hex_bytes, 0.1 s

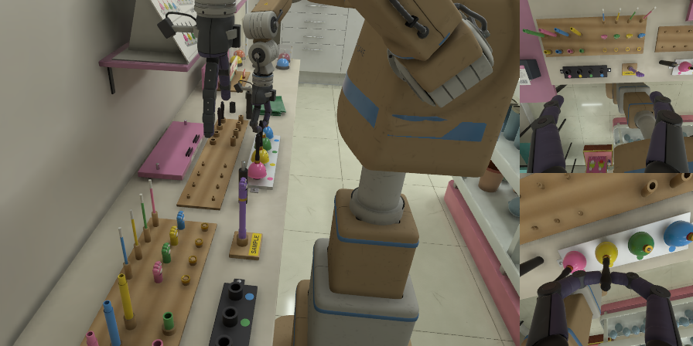R 19 550 1150, 0 100 -1, 41 1 91, 8, tips 0 -13 129, 0 11 130. L -60 268 638, 0 100 0, 10 0 99, 126, tips 0 75 146, 0 -74 147. Base. Camera 677, 2 52 85, 100 -3 0

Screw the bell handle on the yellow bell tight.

7FF8057F6801801AB2FFF800800800800800800800800800800800800000800800800800800800800800800
